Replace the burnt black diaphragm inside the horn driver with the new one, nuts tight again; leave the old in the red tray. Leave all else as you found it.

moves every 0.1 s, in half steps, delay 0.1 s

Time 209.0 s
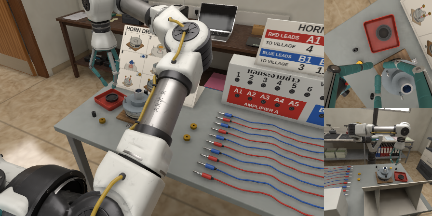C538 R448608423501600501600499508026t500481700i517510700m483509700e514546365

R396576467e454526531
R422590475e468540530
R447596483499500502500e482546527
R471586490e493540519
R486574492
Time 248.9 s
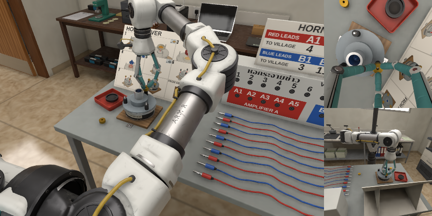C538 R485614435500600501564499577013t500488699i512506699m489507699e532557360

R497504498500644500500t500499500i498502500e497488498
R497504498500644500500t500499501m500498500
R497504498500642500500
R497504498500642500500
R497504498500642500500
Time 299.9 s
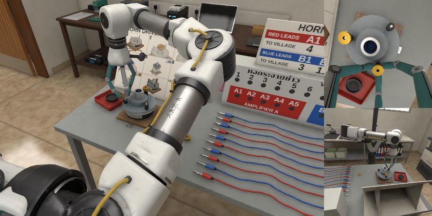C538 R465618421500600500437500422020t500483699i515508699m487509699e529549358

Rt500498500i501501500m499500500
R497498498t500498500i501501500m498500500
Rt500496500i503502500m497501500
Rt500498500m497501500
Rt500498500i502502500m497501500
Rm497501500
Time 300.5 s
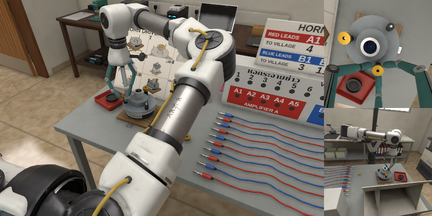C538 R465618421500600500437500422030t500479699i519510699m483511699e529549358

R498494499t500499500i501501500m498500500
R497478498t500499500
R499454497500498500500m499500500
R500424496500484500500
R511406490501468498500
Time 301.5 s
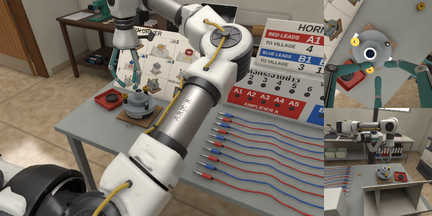C538 R479601413500600501477501403034t500477699i520511699m480512699e541546347

R614510425498418499500e595538417
R614518425498418499500e587544415
R613528430499416497500
R610538432498416499500
R604552434498416499500
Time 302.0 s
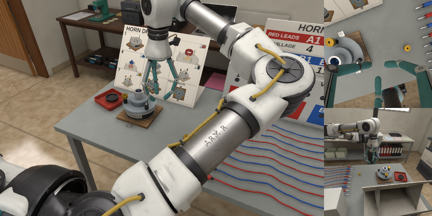C538 R504605397500600501538501408034t500477699i520511699m480512699e560555328

R596570440498418499500
R583586447499418497500
R561596459499422497500e540560433
R540600472498430499500e529550447
R520590486500446500500e517544471
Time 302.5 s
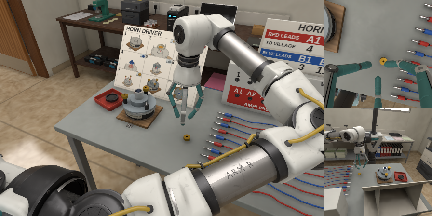C538 R523622386500600500584500446034t500477699i520511699m480512699e570569312

R507574492500462500500e511538486
R499546497500480500500e507526492
Re502508497
hold
hold
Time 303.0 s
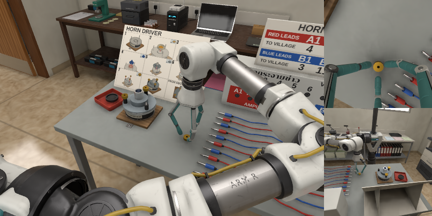C538 R525634385500600500594500465034t500477699i520511699m480512699e572573310

hold
R498506499
R498514499
R498522499
R500522500
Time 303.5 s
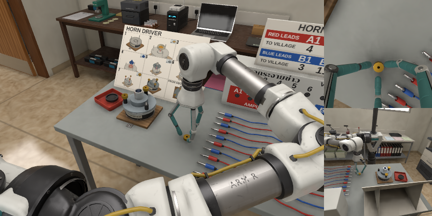C538 R525636385500600500594500465034t500477699i520511699m480512699e572574310

R498514499
hold
hold
hold
R498498499t500502500i497499500m502499500
Rt500507500i495498500m507496500
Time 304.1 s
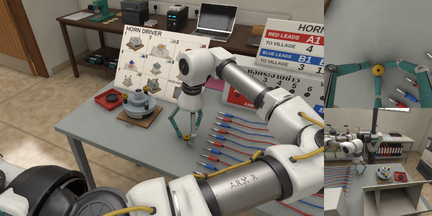C538 R525639385500600500594500465033t500478699i520511699m480512699e572574310

Rt500504500m504498500
R498494499500498500500t500504500i496497500m504498500
R497478498500494500500t500499500i500499500m503498500
R496456500500488500500t500504499i494496498m506496498
R487428506501476498500t500509497i489494496m510494496
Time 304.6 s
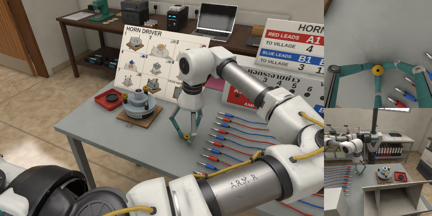C538 R525636385500600500595500468023t500482699i516509700m486508699e572574310

R478410513501466498500m508495497
R461406523500460500500t500510497i488494496m510494496
R446412533500458500500t500511497i486492495m512492496
R431426543500456500500i486491495m512492495e464458569
R422440549500456500500
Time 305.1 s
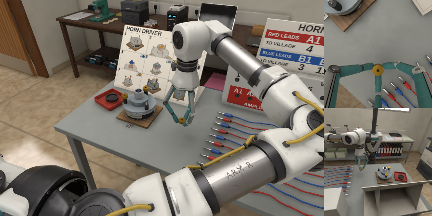C538 R517618390500600500600500495020t500484699i514509699m487508699e567566320

R418456552498458499500i486490494m513491494
R418468552500460500500t500512496
R420478553500462500500i485490494
R419484550502462501500m513491495
R419488550500462500500t500513496m514490495
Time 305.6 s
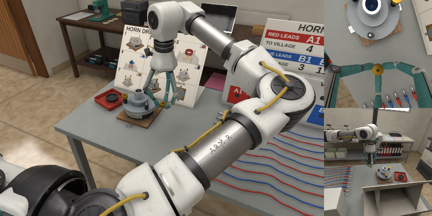C538 R500612402500600500597500525019t500483699i514508699m487508699e556561337

R422494549500464500500
R433504542501468498500e456494551
R449512531503474499500
R471512518503482499500
R487506506502492501500
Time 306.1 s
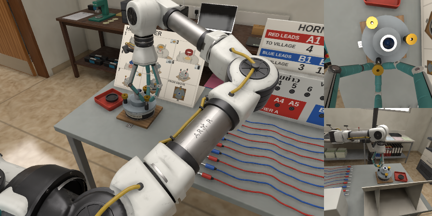C538 R488613410501600500589499547019t500484699i514508699m487508699e547559347

hold
hold
hold
R498500499
R498502499
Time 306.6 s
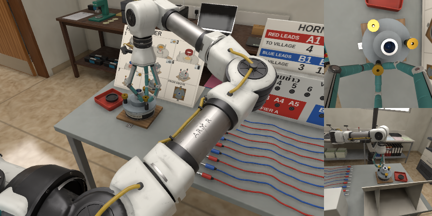C538 R487613411500600500588500547019t500484699i514508699m487508699e547560347

R498504499i485489494m513489494
R498504499
R498506499
R498508499m514489494
R497512498i484489493
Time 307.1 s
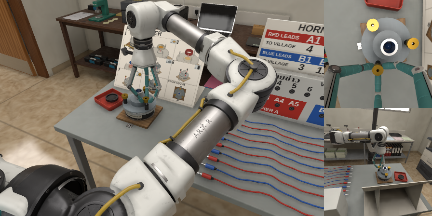C538 R488615411500600500588500547019t500483699i514508699m487508699e548560347

R497514498500508500500t500514495m515489493
R498510496500546500500i484488493
R498504496500590500500m516488493
R497498498500624500500t500515495i483488493
R495498497500628500500e499484495
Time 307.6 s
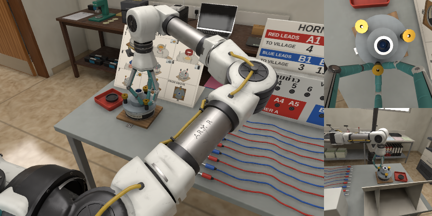C538 R488617410500600500600500507019t500483698i515508699m488508699e548561347

R497498498500594500500i481489492m515486493
R497498498501550498500
R497498498
hold
hold
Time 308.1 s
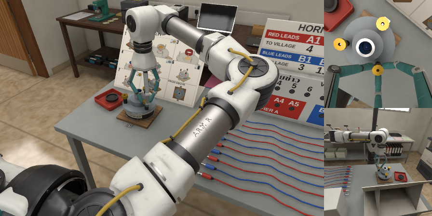C538 R488617410501600500594499467021t500483699i515508700m487508699e547558347

Rt500511497i486491495m512490495
Rt500504499i495497499m504496499
Rt500499500i501500500m499500500
Rt500499500i501501500m499501500
Rt500498500i501501500m498501500
Rt500498500i501501500m498501500
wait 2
R498496499i501501500m497501500
R497486501t500499500i502501500m497501500
R497476501
R496468500
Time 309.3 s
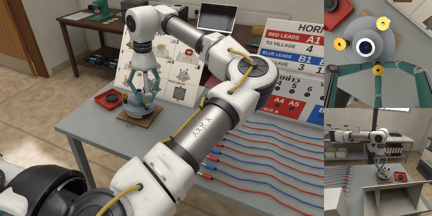C538 R487616411501600500594499467030t500479699i519511700m482511699e547558347

R497468498500500500500t500499501m499500501
R498476499
Rm499500500
hold
R497498498
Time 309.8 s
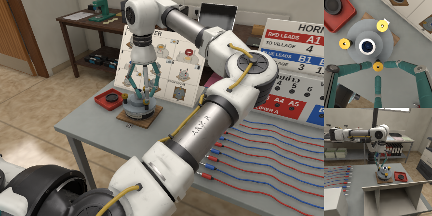C538 R487612411500600500594500467032t500478700i519511700m481511699e546556347

hold
R497498498500492500500t500504500i497499500m502499500
R498498499500456500500t500506500i495498500m504498500
R498500499500414500500t500506500i495498500m504498500
R498500499500384500500t500506500i495497500m504498500
R498500499500372500500i496497500m504498500e504520505
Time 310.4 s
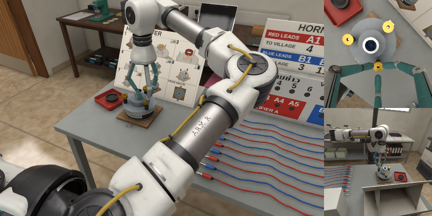C538 R487612411500600500600500496021t500484700i514509700m484509699e547558347

R497500498500368500500m504498500
R497498498500368500500t500502499i498499499m502499499
R497500498500368500500t500500499i499500500m501499500
R498500499500368500500t500499500e501516505
R498500499500368500500
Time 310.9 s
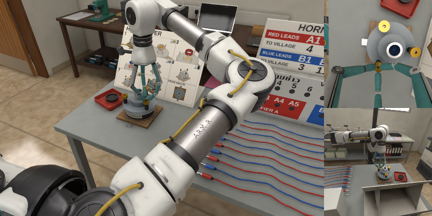C538 R487612411500600500559500581012t500488699i511506699m488507699e547562348

R498500499501368498500
R497500498501368498500i501500500
R497502498499374497500
R497506498498412499500
R498512499498462499500
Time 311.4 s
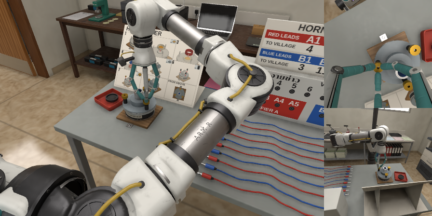C538 R487613410500600500468500595014t500487700i511506700m489507699e547565350

R498510499500532500500e505502496
R498506499500588500500e504494493
R498506499500626500500i499500500
R498504499500640500500m499499501
R498504499500642500500m498498502
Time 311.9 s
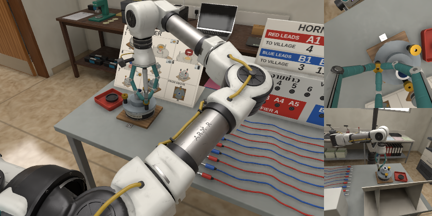C538 R487614411500600500506500600013t500487700i512506700m490508698e547564349

R498504499500642500500i499501500e504492493
R497504498500644500500t500501500m497498502
R497506498500644500500e503486490
R497506498499644502500m496498502
R497506498501642503500m496497502
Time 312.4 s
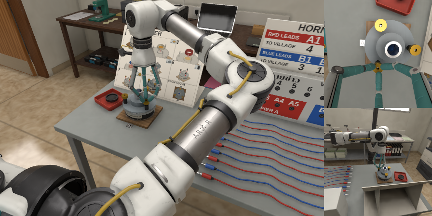C538 R487614411501600500590499544012t500487700i511507700m491508699e547560348

R497506498502642501500m495497502
R497506498500644500500e502488492
R497506498500644500500m494497503
R497506498500644500500
R496506500500642500500m493497503e501484491
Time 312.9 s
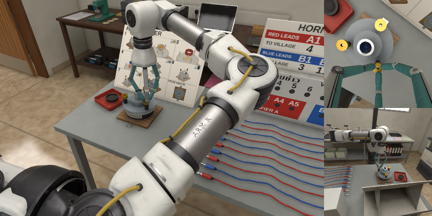C538 R488614410500600500583500445012t500487700i511507700m491507699e547557346

R496506500500642500500m492498503
R496506500500644500500
R497506501502644501500m491498502
R497506501500644500500e498480492
R497506501500642500500t500501499
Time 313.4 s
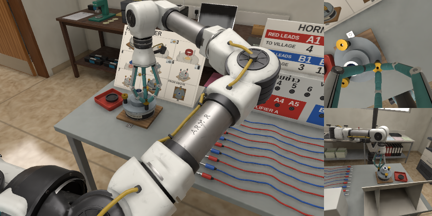C538 R487614410500600500494500400012t500487700i511507700m491506699e546553345

R497506501501642498500m491499503
R497506501501644498500
R498506499501644498500m491499503
R498506499500644500500e493478491
R498506499500644500500m491499503
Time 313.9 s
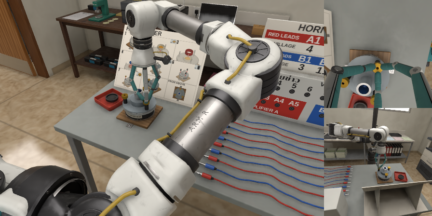C538 R487614410500600500411500455012t500487699i511507700m490506699e545547343

R500506500500644500500m491500503
R500506500500644500500m491500503
R502506501500636500500
R500506500498596499500t500500501
R500506500498552499500
